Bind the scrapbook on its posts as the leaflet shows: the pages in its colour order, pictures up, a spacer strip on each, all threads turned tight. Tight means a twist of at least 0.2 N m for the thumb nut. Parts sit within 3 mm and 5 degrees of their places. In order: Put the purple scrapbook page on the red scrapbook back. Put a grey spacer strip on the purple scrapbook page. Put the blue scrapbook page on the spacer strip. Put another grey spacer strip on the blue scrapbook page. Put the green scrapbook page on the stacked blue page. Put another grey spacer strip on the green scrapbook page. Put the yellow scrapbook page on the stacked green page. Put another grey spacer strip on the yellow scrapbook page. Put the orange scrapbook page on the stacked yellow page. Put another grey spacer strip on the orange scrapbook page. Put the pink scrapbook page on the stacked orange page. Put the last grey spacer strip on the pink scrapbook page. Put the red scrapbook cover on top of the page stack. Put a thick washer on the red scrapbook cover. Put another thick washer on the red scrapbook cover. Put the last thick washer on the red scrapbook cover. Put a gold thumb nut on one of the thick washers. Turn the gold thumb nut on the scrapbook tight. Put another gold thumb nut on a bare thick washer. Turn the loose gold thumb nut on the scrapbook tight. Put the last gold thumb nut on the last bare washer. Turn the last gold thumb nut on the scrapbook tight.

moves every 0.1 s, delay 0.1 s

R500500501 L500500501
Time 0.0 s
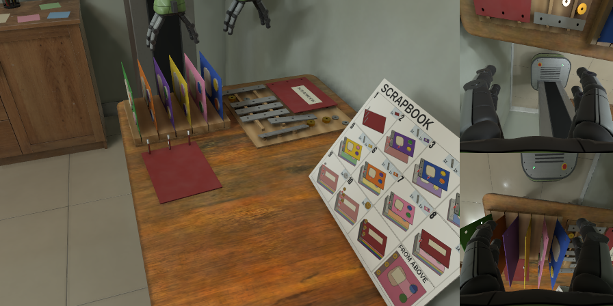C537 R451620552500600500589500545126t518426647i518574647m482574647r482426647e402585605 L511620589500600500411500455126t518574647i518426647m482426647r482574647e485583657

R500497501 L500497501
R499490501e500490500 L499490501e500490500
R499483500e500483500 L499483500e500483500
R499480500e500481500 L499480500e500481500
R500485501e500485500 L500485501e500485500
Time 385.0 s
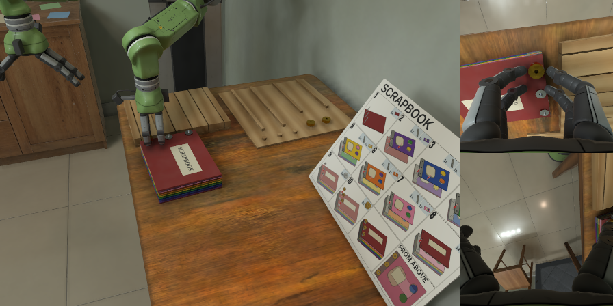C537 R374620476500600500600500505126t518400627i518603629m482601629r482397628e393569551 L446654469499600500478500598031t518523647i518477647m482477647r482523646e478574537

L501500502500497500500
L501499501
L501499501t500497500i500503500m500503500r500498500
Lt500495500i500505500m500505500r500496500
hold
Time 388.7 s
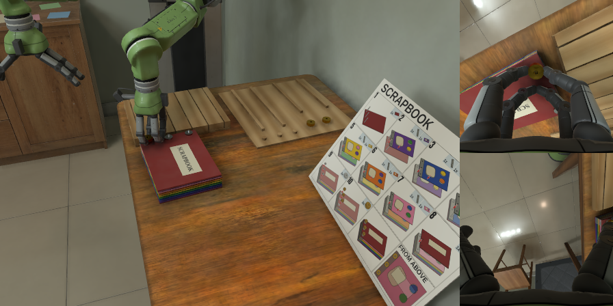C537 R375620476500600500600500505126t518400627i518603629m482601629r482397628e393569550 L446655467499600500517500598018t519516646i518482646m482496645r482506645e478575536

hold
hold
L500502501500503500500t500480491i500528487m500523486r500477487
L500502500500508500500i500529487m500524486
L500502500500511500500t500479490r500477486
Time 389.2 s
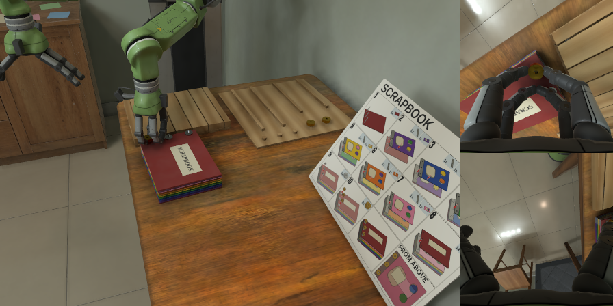C537 R375620476500600500600500505126t518400627i518603629m482601629r482397628e393569550 L446655467499600500522500598018t519516646i518482646m482496645r482506645e477575535

L500502500500513500500
L499501500500513499500
L499502500500512499500
L499502500500512500500
L499502500500513500500
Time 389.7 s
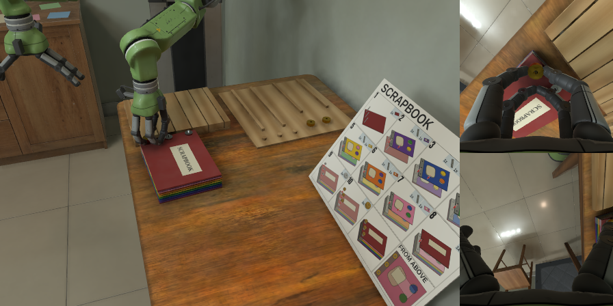C537 R375620476500600500600500505126t518400627i518603629m482601629r482397628e393569550 L446655466500600501542500591018t519516646i518482646m482496645r482506645e477575534

L499502500500510500500
hold
L500502502500502500500
L500502502
Li501529486
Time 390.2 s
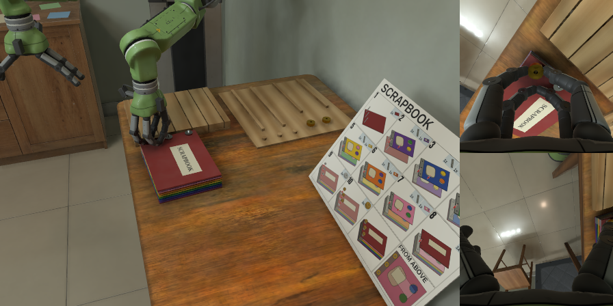C537 R375620476500600500600500505126t518400627i518603629m482601629r482397628e393569550 L445655465500600501552500585018t519515646i518482646m482496645r482506645e477575534

Li501529486
Li501529486
L500502501500503500500i502529487
L499502501500507500500i502529487
L499502501500511500500i502529487
L499502500500513500500i502529487
L498502500500513499500i502529487
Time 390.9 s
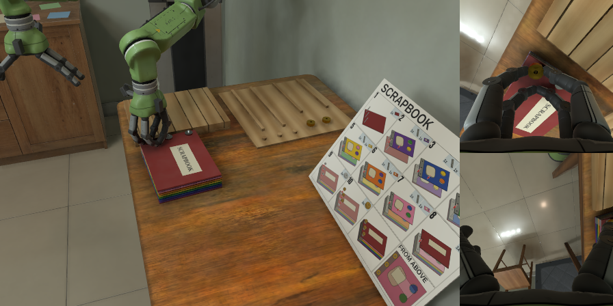C537 R375620476500600500600500505126t518400627i518603629m482601629r482397628e393569550 L445655465500600501561500579018t519515646i518482646m482496645r482506645e477575533

L498501501500512499500i502529486
L498502501499512500500i502529487
L498502501499513500500i502529486
L499502501500510500500i502529487
Li502529486
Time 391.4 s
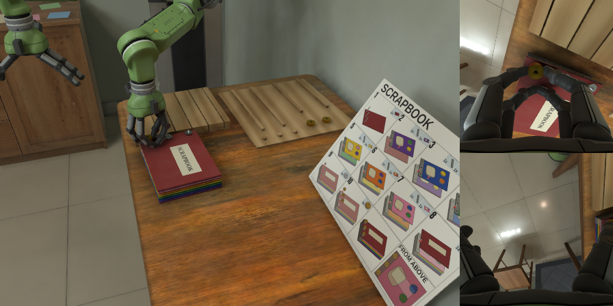C537 R375620476500600500600500505126t518400627i518603629m482601629r482397628e393569550 L445655464500600500576500564018t519516646i518482646m482496645r482506645e476575533

L500502502500502500500i503529487
Li503529487
Li503529487
Li503529486
Lt499479490i503529486
L499502502500503500500i503529486
L499502502500508500500i503529487
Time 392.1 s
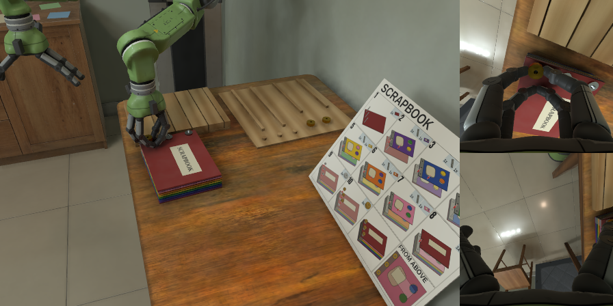C537 R375620476500600500600500505126t518400627i518603629m482601629r482397628e393569550 L444655464500600501578500562018t519516646i518482646m482496645r482506645e476575533

L498502501500511500500i503529487
L498502501500512500500i503529487
L498503501500513500500i503529487
L498503501500513500500i504529487
L498502502500513500500i504529487
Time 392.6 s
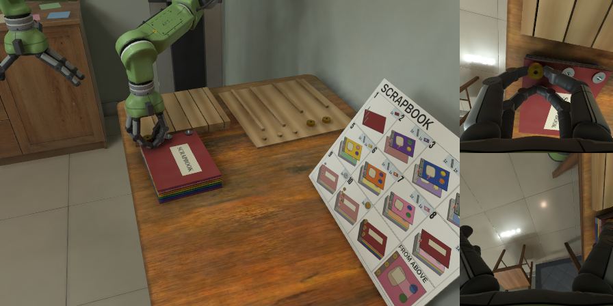C537 R375620476500600500600500505126t518400627i518603629m482601629r482397628e393569550 L444655464500600501589500546018t519516646i518482646m482496645r482506645e475575532

L498502502500512500500i504529487
L498503502500510500500i504529486
Li504529487
Li504529487
Li504529487
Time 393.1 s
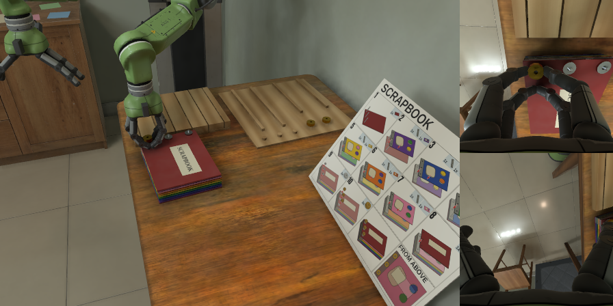C537 R375620476500600500600500505126t518400627i518603629m482601629r482397628e393569550 L443655463500600501595499532018t519516646i518482646m482496645r482506645e475575531

Li504529487
Li504529487
Li504529487
L500502502499503500500i504529487
L499503502499508500500i504529487
L498503502500511500500i504529487
L498502502500512500500i505529487
L498502502500513500500i505529487
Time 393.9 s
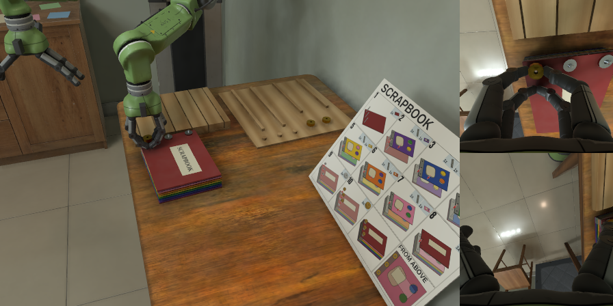C537 R375620476500600500600500505126t518400627i518603629m482601629r482397628e393569550 L443655463500600501598500522018t519516646i518482646m482496645r482506645e475575531

L498503502500513500500i505529487
L498503503500512500500i505529487
L498502503500512500500i505529487
L498502503500510500500i505529487
L499503503500506500500i505529487
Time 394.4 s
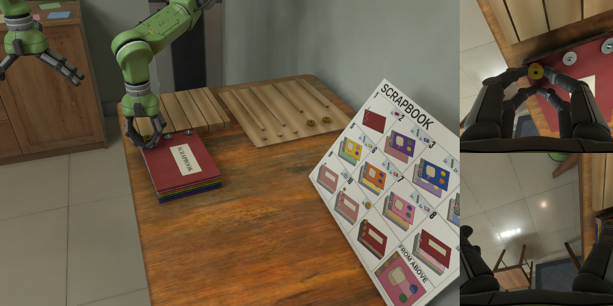C537 R375620476500600500600500505126t518400627i518603629m482601629r482397628e393569550 L442655463501600501600499501018t519516646i518482646m482496645r482506645e474575531

Li505529487
Li505529487
Li505529487
Li505529487
Li505529487
L500503503500503500500i506529487
L499503503500508500500i506529487
